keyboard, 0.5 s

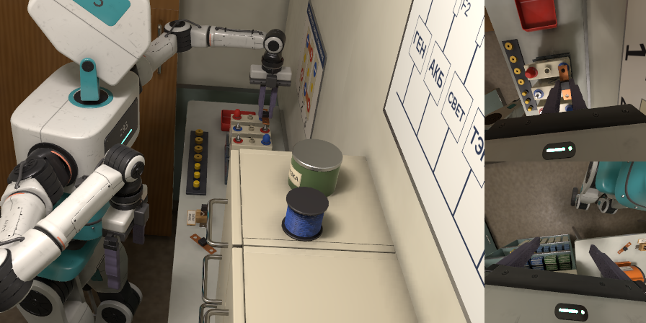R -158 965 938, 0 100 0, 23 0 97, 128. L 175 1057 1731, 0 100 0, 100 0 3, 21. Base. Camera 1253, 5 59 81, 100 -9 0

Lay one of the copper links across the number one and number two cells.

L> f15 w1 x21
